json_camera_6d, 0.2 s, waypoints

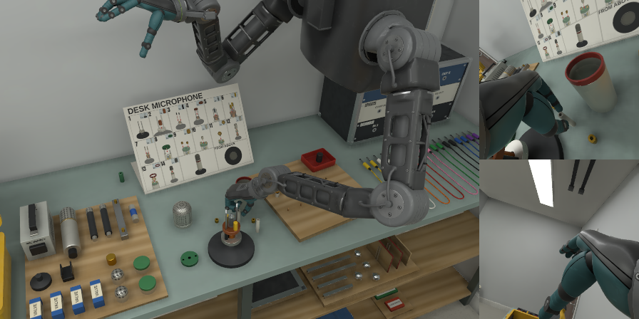R -258 -280 960, -58 81 -12, -57 -51 -64, 96, tips 15 -12 123, 21 106 124, 4 106 125, -13 107 122. L -3 160 1337, -7 77 64, 90 32 -29, 8, tips 15 -30 124, 15 -63 125, 6 -44 74, -10 -40 66. Base. Camera 1009, 2 -78 -62
{"right": {"position": [-0.258, -0.280, 0.960], "rotation": [0.577, 0.307, -0.757, -0.573, -0.508, -0.643], "gripper": 0.096, "thumb": [0.015, -0.012, 0.123], "index": [0.021, 0.106, 0.124], "middle": [0.004, 0.106, 0.125], "ring": [-0.013, 0.107, 0.122]}, "left": {"position": [-0.003, 0.160, 1.337], "rotation": [0.433, -0.552, 0.713, 0.899, 0.325, -0.295], "gripper": 0.008, "thumb": [0.015, -0.030, 0.124], "index": [0.015, -0.063, 0.125], "middle": [0.006, -0.044, 0.074], "ring": [-0.010, -0.040, 0.066]}, "base": [0.000, 0.000, 0.000]}

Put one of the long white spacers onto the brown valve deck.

{"right": {"position": [-0.258, -0.280, 0.959], "rotation": [0.577, 0.306, -0.757, -0.573, -0.508, -0.643], "gripper": 0.096, "thumb": [0.015, -0.012, 0.123], "index": [0.021, 0.106, 0.124], "middle": [0.004, 0.106, 0.125], "ring": [-0.013, 0.107, 0.122]}, "left": {"position": [-0.003, 0.165, 1.340], "rotation": [0.433, -0.551, 0.713, 0.899, 0.325, -0.294], "gripper": 0.008, "thumb": [0.015, -0.031, 0.125], "index": [0.015, -0.063, 0.126], "middle": [0.006, -0.043, 0.074], "ring": [-0.010, -0.040, 0.066]}, "base": [0.000, 0.000, 0.000]}
